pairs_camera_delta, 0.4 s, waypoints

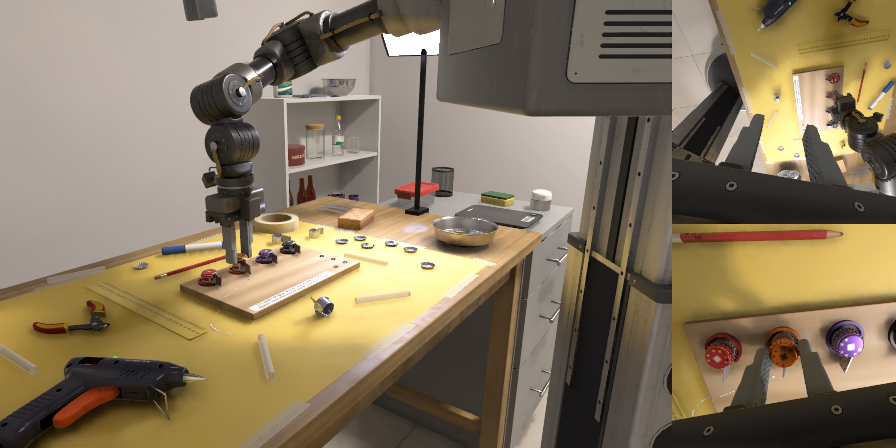R -183 57 920, 0 96 28, 51 -24 83, 31. L -157 -249 561, 10 92 38, -51 -29 81, 42. Base. Camera 357, 0 -96 -28

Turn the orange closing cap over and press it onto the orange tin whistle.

R: position x=+0 y=+1 z=-1 grip=-5 | L: position x=+0 y=+0 z=+0 | base forward=+0 left=+0 turn_left=+0.0
